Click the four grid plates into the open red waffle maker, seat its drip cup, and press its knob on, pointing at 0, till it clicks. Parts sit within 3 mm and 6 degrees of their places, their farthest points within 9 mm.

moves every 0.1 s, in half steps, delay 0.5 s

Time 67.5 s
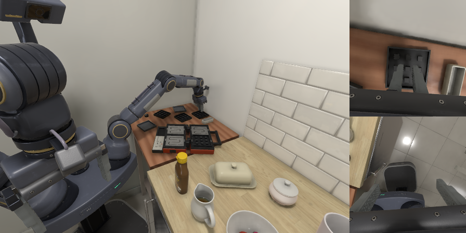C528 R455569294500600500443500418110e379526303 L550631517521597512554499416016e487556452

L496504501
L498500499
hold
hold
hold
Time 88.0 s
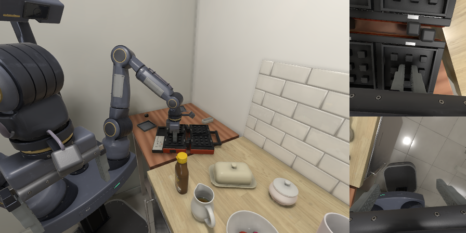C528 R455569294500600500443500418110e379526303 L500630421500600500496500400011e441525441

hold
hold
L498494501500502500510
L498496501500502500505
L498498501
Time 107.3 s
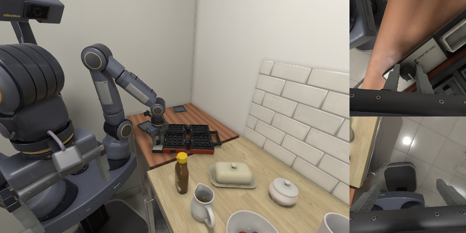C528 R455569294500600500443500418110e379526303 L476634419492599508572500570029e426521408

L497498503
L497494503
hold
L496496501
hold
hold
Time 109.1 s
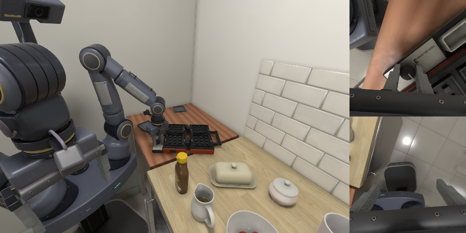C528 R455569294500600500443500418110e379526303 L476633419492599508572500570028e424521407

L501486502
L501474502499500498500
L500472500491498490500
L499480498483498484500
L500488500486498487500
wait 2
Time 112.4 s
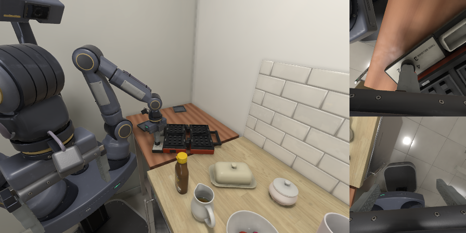C528 R455569294500600500443500418110e379526303 L476630419500600500571500571000e417522407

L499430502
L499410502500500500540
L498414501500500500540
L498432501500500500540
L498460501500500500540
L498486501500500500538
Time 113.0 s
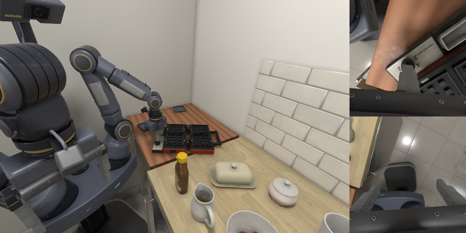C528 R455569294500600500443500418110e379526303 L476627419500600500571500571000e414523406

hold
hold
hold
L499500502
hold
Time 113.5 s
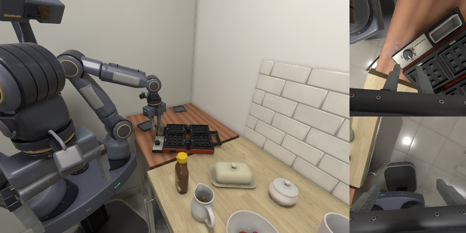C528 R455569294500600500443500418110e379526303 L476608419501600500571499571036e403526400

hold
hold
hold
hold
hold
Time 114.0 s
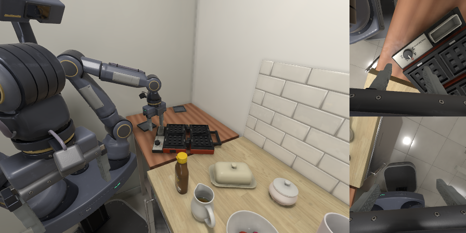C528 R455569294500600500443500418110e379526303 L476608419501600500571500571060e403526400

hold
hold
hold
hold
hold
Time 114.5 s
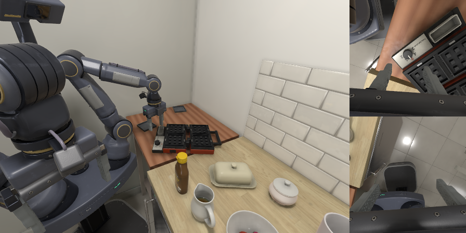C528 R455569294500600500443500418110e379526303 L476608419501600500571500571060e403526400

done
